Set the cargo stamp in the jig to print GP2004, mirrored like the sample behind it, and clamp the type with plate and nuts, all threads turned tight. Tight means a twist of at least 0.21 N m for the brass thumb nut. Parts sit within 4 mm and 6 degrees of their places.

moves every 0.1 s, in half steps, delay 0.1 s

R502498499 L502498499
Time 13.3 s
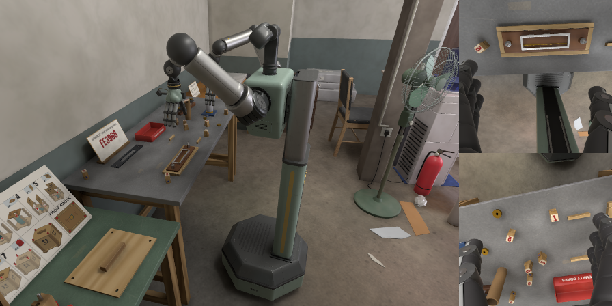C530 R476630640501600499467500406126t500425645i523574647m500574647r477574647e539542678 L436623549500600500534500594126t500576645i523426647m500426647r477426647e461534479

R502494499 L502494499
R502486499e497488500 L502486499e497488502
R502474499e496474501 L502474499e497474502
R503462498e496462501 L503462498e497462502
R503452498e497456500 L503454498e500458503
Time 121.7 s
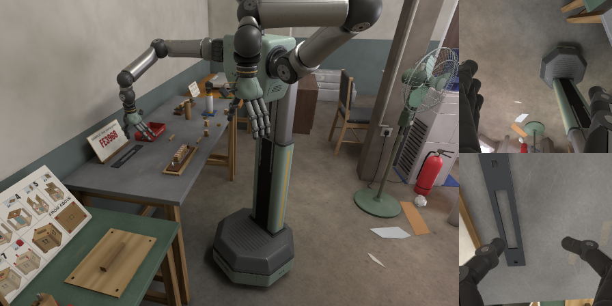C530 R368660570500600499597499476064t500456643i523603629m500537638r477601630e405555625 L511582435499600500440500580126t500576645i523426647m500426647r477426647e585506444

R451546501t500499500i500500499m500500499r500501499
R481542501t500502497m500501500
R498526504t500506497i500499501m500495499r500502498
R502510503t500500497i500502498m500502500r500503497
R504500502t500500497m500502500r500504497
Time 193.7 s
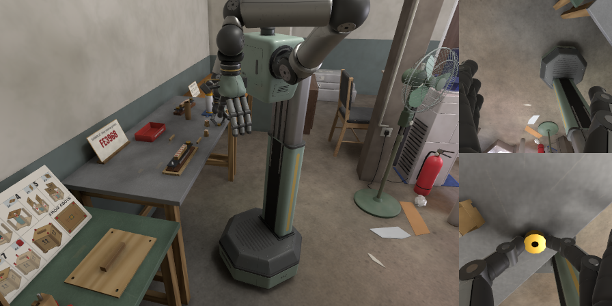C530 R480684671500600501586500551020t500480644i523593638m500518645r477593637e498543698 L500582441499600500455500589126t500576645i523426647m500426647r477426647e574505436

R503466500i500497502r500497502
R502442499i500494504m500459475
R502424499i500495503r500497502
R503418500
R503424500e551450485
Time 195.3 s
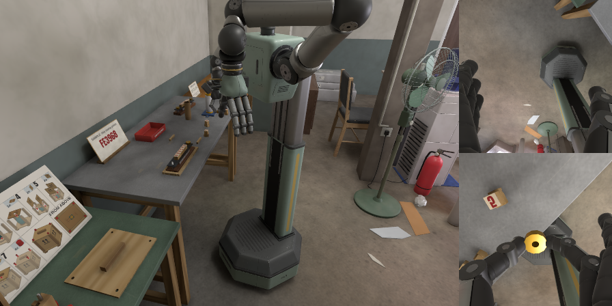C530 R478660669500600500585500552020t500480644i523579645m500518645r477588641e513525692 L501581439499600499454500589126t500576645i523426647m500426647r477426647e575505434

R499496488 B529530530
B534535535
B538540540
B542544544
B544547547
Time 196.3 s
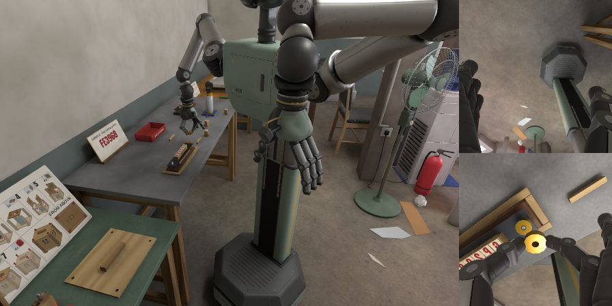C530 R441660582500600501566500575020t500480644i523578645m500518645r477588641e467525615 L532582369500600500429500571126t500576645i523426647m500426647r477426647e604505388

B540542543
B537539539
B532533534
B527528529
B521521521
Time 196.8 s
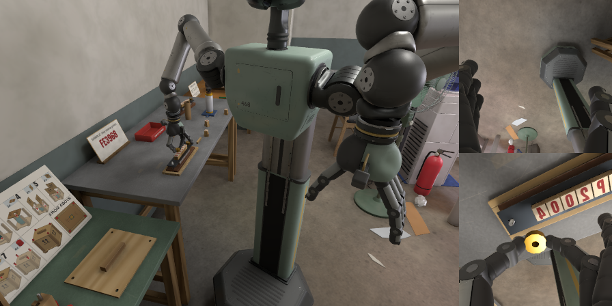C530 R433659534499600501553500585020t500480644i523578645m500518645r477588641e454525571 L556582338499600500419500559126t500576645i523426647m500426647r477426647e624505369

B515515515
B507507508
hold
hold
hold
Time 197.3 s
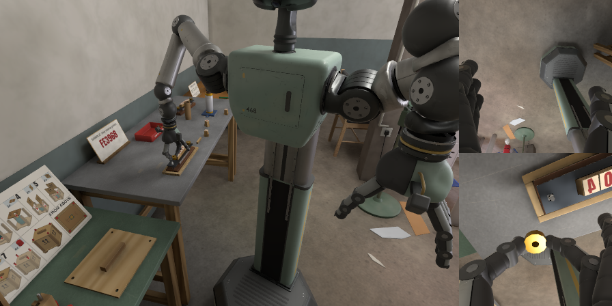C530 R432659519499600501549500587020t500480644i523578645m500518645r477588641e451525557 L565582329499600500416500555126t500576645i523426647m500426647r477426647e631505364

hold
hold
hold
hold
hold
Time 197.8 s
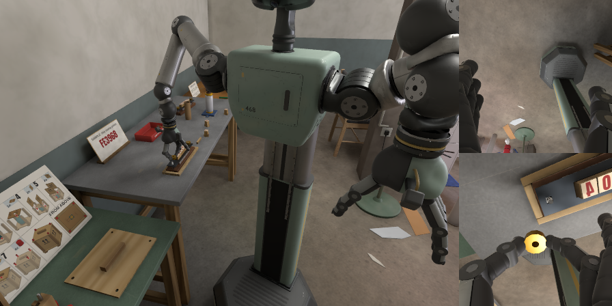C530 R432659519499600500549500587020t500480644i523578645m500518645r477588641e451525558 L564582330500600499416500555126t500576645i523426647m500426647r477426647e631505363

hold
hold
R498502511500512500500
R496504522500526500500
R494510536500540500500
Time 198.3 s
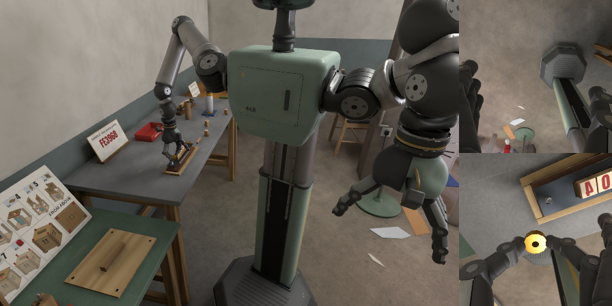C530 R432660520499600500552500585020t500480644i523578645m500518645r477588641e451525558 L564581330500600499416500555126t500576645i523426647m500426647r477426647e631505363

R493518545500546500500
R495522534500534500500e507516510
R497520517501516502500
R500510507
hold
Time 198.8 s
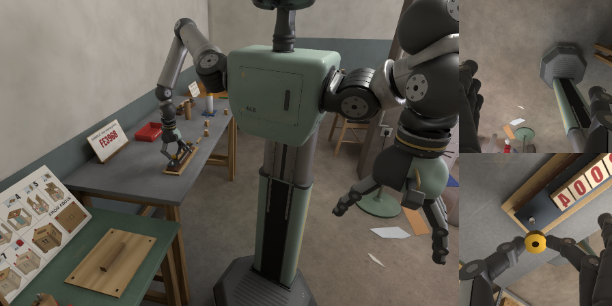C530 R430665528500600501575500566020t500480644i523578645m500518645r477588641e453528559 L565581330500600499416500555126t500576645i523426647m500426647r477426647e631505363

hold
hold
R494506505
R484514509
R486518508
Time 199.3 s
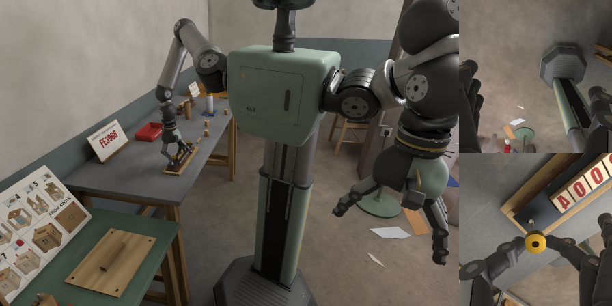C530 R429665529499600501575500566020t500480644i523578645m500518645r477588641e452528559 L565582330499600499416500555126t500576645i523426647m500426647r477426647e631505363

R494514505502500499500
R500510503
R501506502
R503506500
R501508502
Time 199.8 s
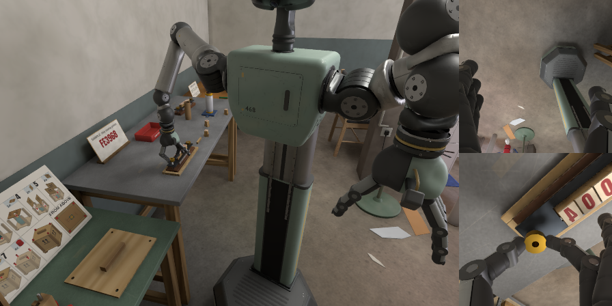C530 R427669530500600502575499566020t500480644i523578645m500518645r477588641e448531559 L564582330500600499416500555126t500576645i523426647m500426647r477426647e631505363

R501508502
R501508502
R500506500
hold
R501500502
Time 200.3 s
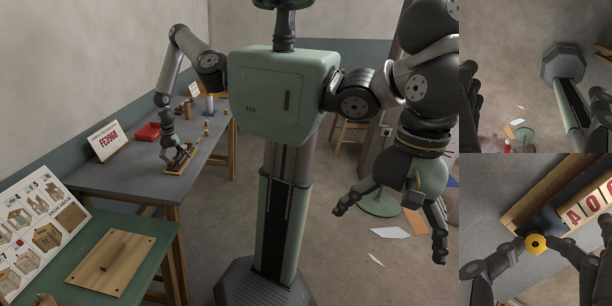C530 R427672530500600502575499566020t500480644i523578645m500518645r477588641e447533558 L564582330500600499416500555126t500576645i523426647m500426647r477426647e631505363

hold
hold
R503498500497514500500t500526488i500499500m500460476
R503498500496532501500t500524490m500463479e517504510
R503500500497566502500t500522491m500465481
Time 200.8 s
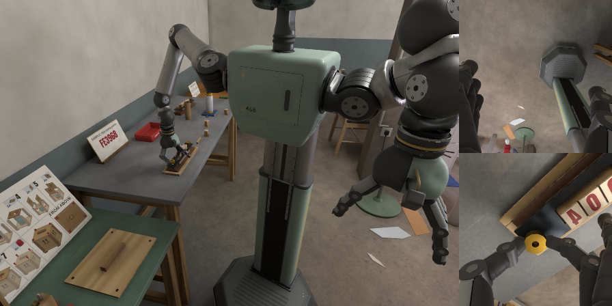C530 R427672530500600501578499563020t500480644i523578645m500518645r477588641e447533558 L564582330500600499416500555126t500576645i523426647m500426647r477426647e631505363

R503498500498596501500t500521491m500466482e523516515
R502498499498610501500t500521491m500468483
R502498499498614501500t500520492m500469484e526522516
R502498499500612500500m500470485
R502498499500612500500t500519492e521524512
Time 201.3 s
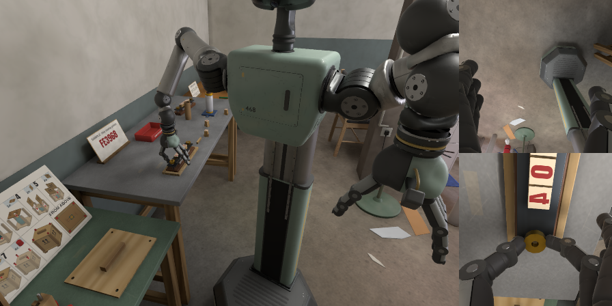C530 R427672530500600500598500482021t500479644i523577645m500518645r477588641e453537562 L564581330500600499416500555126t500576645i523426647m500426647r477426647e631505363

R500498500500614500500m500471486
R500498500498614501500t500519493e527524513
R500498500500612500500
R500498500500614500500
R500498500501614502500m500473487e504506502
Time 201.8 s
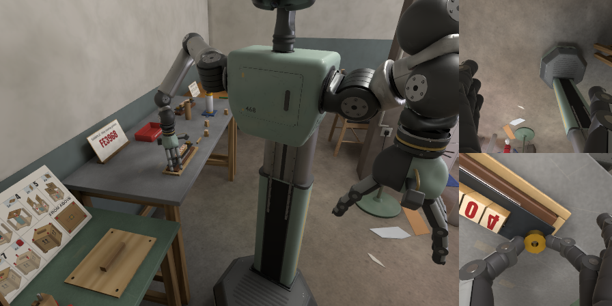C530 R427672529500600499532499405021t500479644i523577645m500518645r477588641e459543566 L565582330500600499416500555126t500576645i523426647m500426647r477426647e631505363

R500498500501614502500
R498498501500612500500t500518493m500474488e497496500
R498498501498614501500
R500498500498612501500m500475488e499500498
R501498502500612500500t500517494
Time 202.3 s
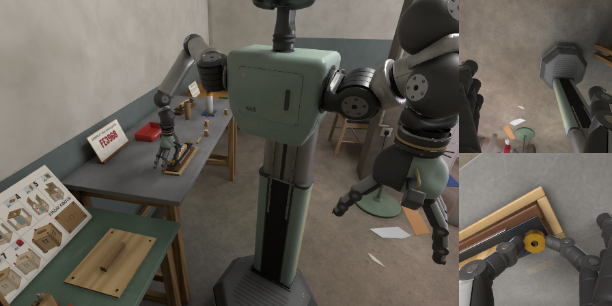C530 R427672529500600500432500426021t500479645i523577645m500517645r477588641e460544566 L565581330500600499416500555126t500576645i523426647m500426647r477426647e631505363

R501498502500612500500e507506503
R501498502500614500500e500500500
R501498502500614500500
R501498502501606502500
R501498502500566503500t500517493m500476489
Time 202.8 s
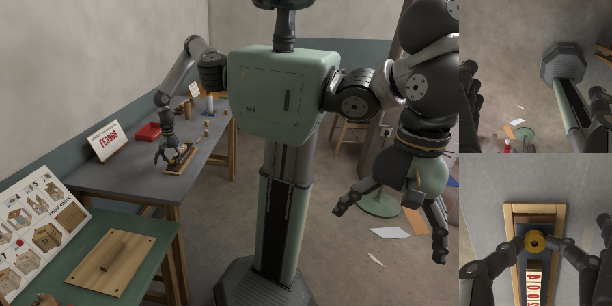C530 R427672529501600500403501524021t500479645i523577645m500517645r477588641e461545567 L564581330500600499416500555126t500576645i523426647m500426647r477426647e631505363

hold
R501498502500504500500
hold
hold
R502498499500502500500t500513495m500481492
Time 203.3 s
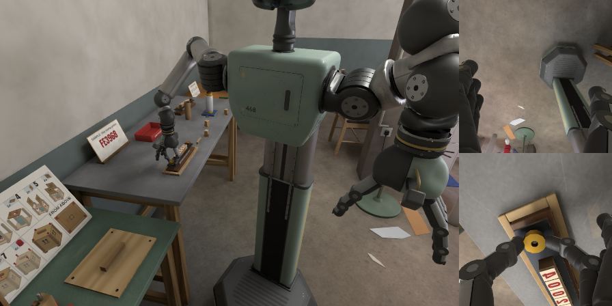C530 R427672530500600500414500551021t500479645i523577645m500517645r477588641e463546567 L565582330500600499416500555126t500576645i523426647m500426647r477426647e631505363

R502498499500504500500t500505499m500493498
R502498499500504500500t500499500m500500501
Rm500501500
Rt500499500
R503498500500498500500t500499500m500500499
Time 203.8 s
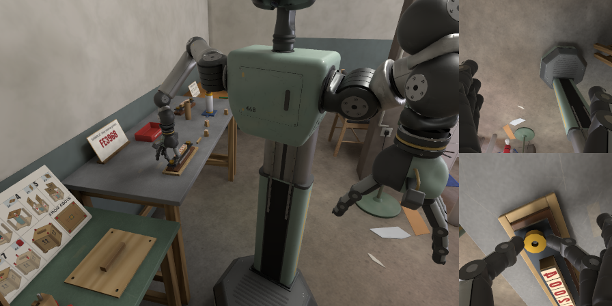C530 R427672529500600500415500553025t500477645i523577645m500520646r477588641e463546567 L565581330500600499416500555126t500576645i523426647m500426647r477426647e631505363

R501498502500492500500t500498499m500501499
R501498502500480500500m500501499
R501496502500444500500t500498500
R502494499500410500500t500499500i500503499m500501500r500502499e481478491
R502496499500394500500i500511494m500502501r500507495
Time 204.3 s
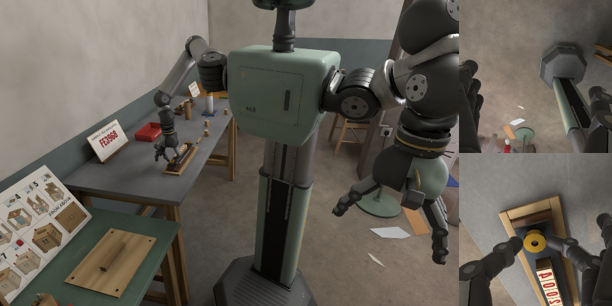C530 R427672529500600500406500534028t500475644i523577645m500521645r477588641e461544567 L565582330500600499416500555126t500576645i523426647m500426647r477426647e631505363

R501498502500390500500i500514492m500502501r500510492e480478490
R501498502502390499500i500514492m500502501r500509493
R503498500502390499500i500512492e475484486
R503500500499390498500t500499500i500510493r500505496
R502500499499390498500i500508493m500501500r500504497
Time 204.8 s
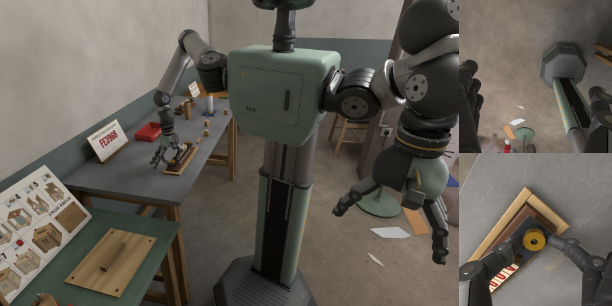C530 R427671529500600501422500438030t500475644i523593636m500523646r477595636e455538563 L565582330500600499416500555126t500576645i523426647m500426647r477426647e631505363

R503498500500392500500i500506495r500504497e482482488
R503498500500390500500i500504497
R502498503500390500500r500504496
R502500503500390500500e479486485
R503500500500390500500r500504496
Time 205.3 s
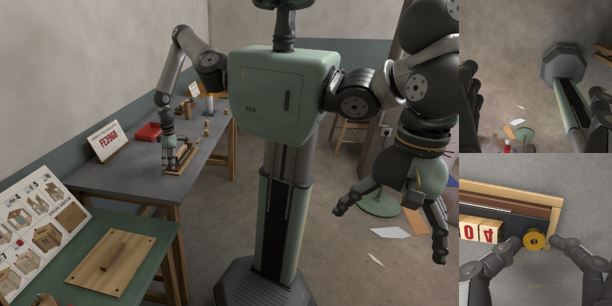C530 R427671529500600500513500401032t500474644i523603629m500524646r477599633e449533559 L564581330500600499416500555126t500576645i523426647m500426647r477426647e631505363

R503498500500390500500r500502498e483488487
R501498502500392500500
R502500503500390500500
R502500503502390499500r500502498e483490487
R501498502500392500500
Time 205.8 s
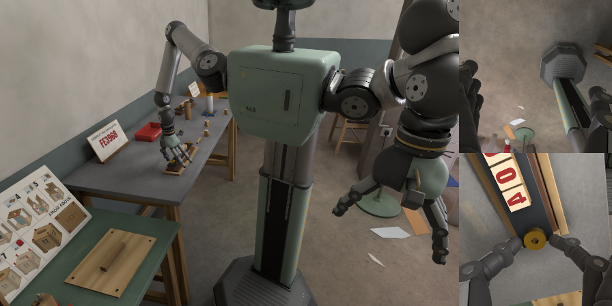C530 R427671529500600500592500461032t500474644i523602629m500524646r477597634e443529555 L564582330500600499416500555126t500576645i523426647m500426647r477426647e631505363

R501502502500392500500
R502504503500398500500r500504497
R501502502500436500500e490500493
hold
Rr500504496
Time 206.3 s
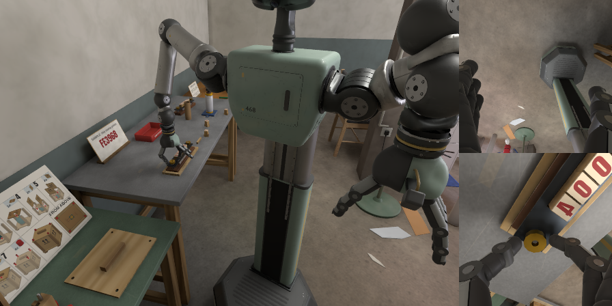C530 R427672529500600500588500547032t500474644i523602629m500524646r477597634e439528551 L564582330500600499416500555126t500576645i523426647m500426647r477426647e631505363

R504500502500500500500r500504496
R503500500
Rt500501500m500499500
R501498502500504500500t500504500m500496500
R500498503500506500500
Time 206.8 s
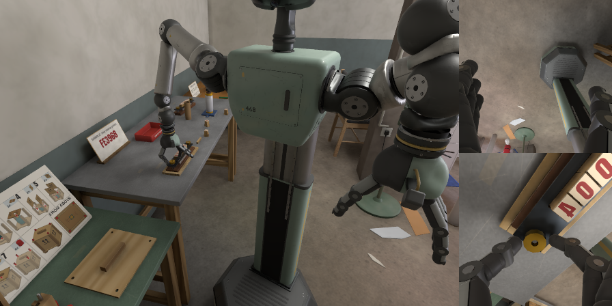C530 R427672530500600500588500548032t500474644i523602629m500524646r477598633e439528552 L564582330500600499416500555126t500576645i523426647m500426647r477426647e631505363

R501498502498506501500m500496500
R501498502500506503500t500504500m500496500
R501500502501510502500t500504499m500492498r500504497
R503500500500518500500t500515495i500497502m500476490r500501499
R503500500500552500500t500524489i500494505m500463480r500498502
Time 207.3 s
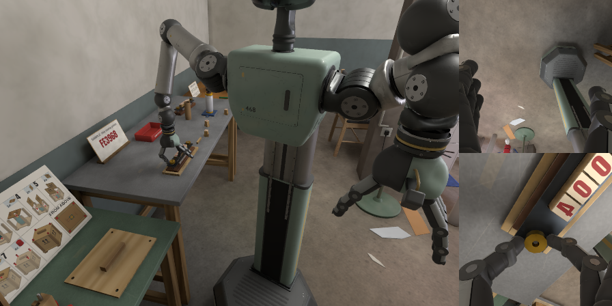C530 R427672530499600500591500542024t500478645i523602629m500520647r477599633e439528552 L565582330500600499416500555126t500576645i523426647m500426647r477426647e631505363

R502498499500586500500i500494505m500466481r500493505e515508514
R502498499498602501500t500522490i500494505m500467483
R502498499498606501500t500520492i500494505m500470485r500494505
R502498499498606501500t500519492i500493505m500471486r500493504e522512516
R502498499500604500500t500518493i500493505m500472487r500493504
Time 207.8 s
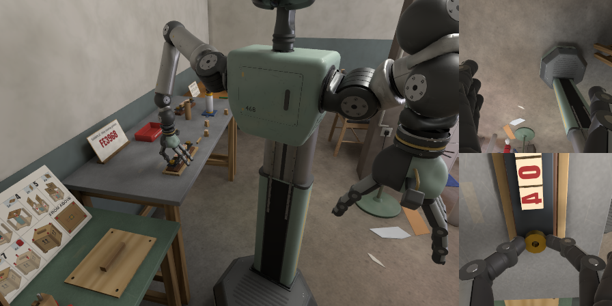C530 R427672529500600500595500468021t500480644i523595636m500518646r477593636e442530555 L564581330500600499416500555126t500576645i523426647m500426647r477426647e631505363

R500498500500606500500i500496503r500493504e522514516
R500498500500606503500i500496502m500473487r500493504
R500498500500606503500t500517493i500498501m500473488r500493504
R500498500500604500500i500499500m500474488r500493503e522514516
R500498500500606500500t500517494i500497502r500495502
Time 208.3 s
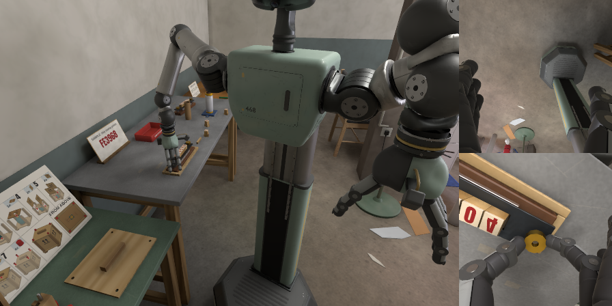C530 R427672529500600500526500403021t500479644i523587641m500518646r477583643e448533559 L565581330500600499416500555126t500576645i523426647m500426647r477426647e631505363

R498498501501606502500
R498498501500606503500i500495502e522518514
R498498501498606501500i500499501m500475489
R498498501498606501500i500499500e525522514
R498500501500604500500t500517494i500498501m500477490
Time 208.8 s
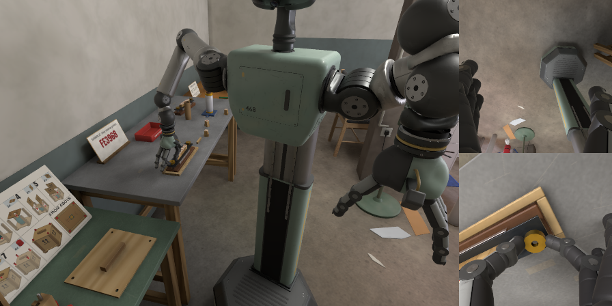C530 R427672529500600500432500426021t500479644i523583643m500518646r477578645e454538563 L565582330499600499416500555126t500576645i523426647m500426647r477426647e631505363

R500498503500606500500t500516494i500501499e524522512
R501498502501606502500i500499500
R501500502500606503500
R501498502498598501500i500497501m500478491e524524510
R501498502500560500500i500497501
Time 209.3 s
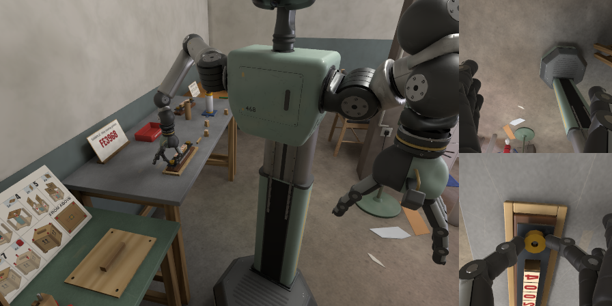C530 R427672529500600500401500517021t500479644i523582643m500518646r477578645e460544566 L564582330500600499416500555126t500576645i523426647m500426647r477426647e631505363

R501498502500522500500i500496501
R501498502500504500500i500497501
Rt500515494m500479491
hold
Rt500511496m500484494
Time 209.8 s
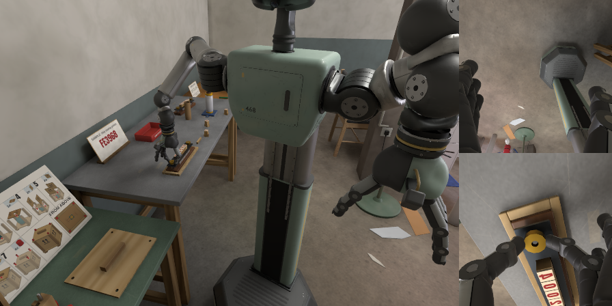C530 R427672529500600500410500543022t500479644i523578645m500518646r477578645e462546567 L564582330500600499416500555126t500576645i523426647m500426647r477426647e631505363

R501500502500502500500t500504499m500494498
R501500502500504500500t500499500m500501500
R503498500500504500500
R503498500500504500500t500499500
R501500502t500499500m500500499
R501500502500496500500t500497500i500502499m500503500r500502499
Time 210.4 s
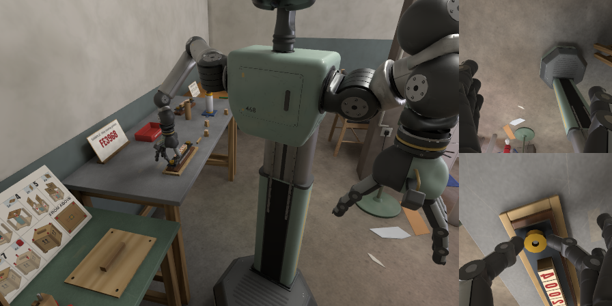C530 R427672529500600500411500545026t500477645i523577645m500520647r477578645e462546567 L565582330500600499416500555126t500576645i523426647m500426647r477426647e631505363

R502498499500490500500t500497500m500503500
R502496499500480500500t500497500
R501496502500446500500t500499500i500511495m500502500r500510495
R501496502500412500500i500516491r500516491e489478495
R500496500500398500500r500516490
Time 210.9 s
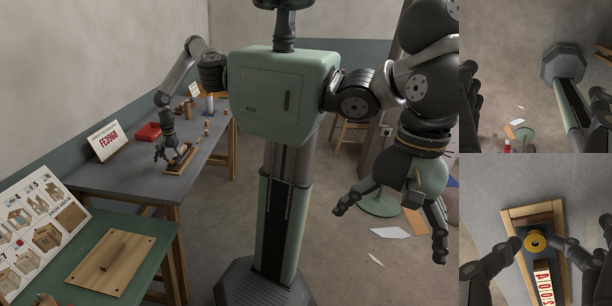C530 R427672529500600500403500526031t500474645i523581643m500523646r477582643e460544566 L565582330500600499416500555126t500576645i523426647m500426647r477426647e631505363

R503498500500394500500i500513491r500513491
R503500500500394500500i500510492r500509493e479480488
R501498502502392499500r500506495
R500498500502392499500i500504496e480482490
R503500500500394500500
